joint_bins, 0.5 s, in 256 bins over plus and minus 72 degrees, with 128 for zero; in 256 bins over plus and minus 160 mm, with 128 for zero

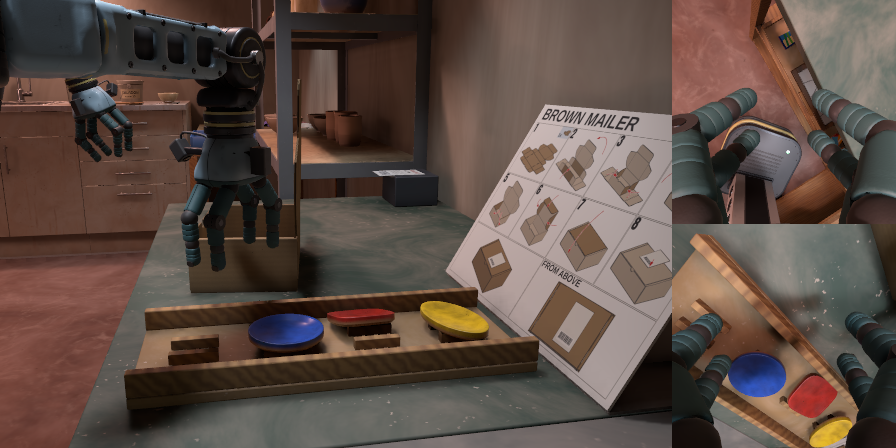R joints 74 113 -74 130 96 -86 2, 293 -436 106, 1 1 -100, 97 26 1, 89, tips 18 -53 131, 19 52 131, -19 52 131, -19 -52 131. L joints 97 67 -88 124 -94 82 -6, 454 218 155, 30 -9 -95, 41 -89 21, 39, tips 18 28 131, 19 -27 131, -19 -28 131, -19 28 131. Torso joints 582. Base. Camera -124 -1017 306, 69 68 -24, 70 -71 0

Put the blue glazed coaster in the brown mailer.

124 131 126 108 129 133 154 202 128 128 128 128 128 128 128 128 128 128 128 128 128 128 128 128 128 128 128 90 128 128 128 128 128 128 128 128 128 128 128 128 128 128 128 128
